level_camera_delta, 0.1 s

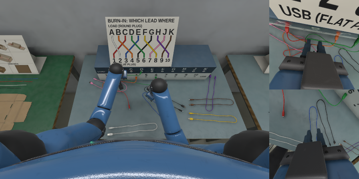R 111 716 337, 1 97 24, 70 -17 69, 21. L -97 753 500, 1 92 39, 100 -1 -1, 25. Base. Head 0 62. Camera 863, 0 88 47, 100 0 0

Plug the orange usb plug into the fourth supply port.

R484504499494471493500 L447498477499499501501 B500500501 E499500
